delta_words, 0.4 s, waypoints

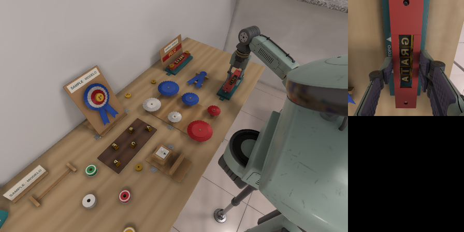R 349 668 803, 0 100 0, 84 0 -55, 41. Base. Camera 1586, 3 78 63, 100 -4 0

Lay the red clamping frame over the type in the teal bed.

R down 4 cw 1 close 6
